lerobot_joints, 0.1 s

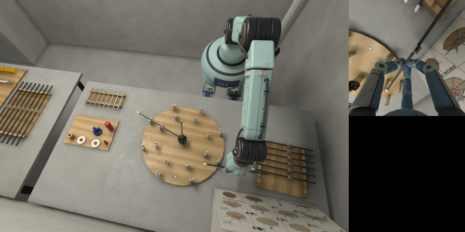R joints -4 37 76 -2 56 3, 573 42 102, 1 -1 -100, 100 3 0, 1, tips 0 -11 146, 5 4 146, -6 4 146. Torso joints 203. Base. Camera 795 -116 929, -46 -14 -88, -19 98 -5
{"j1.pos": -4.3, "j2.pos": 37.1, "j3.pos": 75.9, "j4.pos": -1.7, "j5.pos": 56.4, "j6.pos": 3.2, "grip.pos": 1, "thumb_x.pos": 0.0, "thumb_y.pos": -11.0, "thumb_z.pos": 146.4, "index_x.pos": 5.1, "index_y.pos": 4.5, "index_z.pos": 145.8, "middle_x.pos": -5.9, "middle_y.pos": 4.4, "middle_z.pos": 145.6, "t1.pos": 202.6, "forward.pos": 0.0, "left.pos": 0.0, "turn_left.pos": 0.0}

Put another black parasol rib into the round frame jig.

{"j1.pos": 1.7, "j2.pos": 37.8, "j3.pos": 74.0, "j4.pos": -0.8, "j5.pos": 57.9, "j6.pos": -6.2, "grip.pos": 5, "thumb_x.pos": 0.0, "thumb_y.pos": 5.9, "thumb_z.pos": 137.3, "index_x.pos": -13.8, "index_y.pos": -7.7, "index_z.pos": 131.8, "middle_x.pos": 12.1, "middle_y.pos": -7.6, "middle_z.pos": 132.6, "t1.pos": 202.5, "forward.pos": 0.0, "left.pos": -0.1, "turn_left.pos": 0.0}
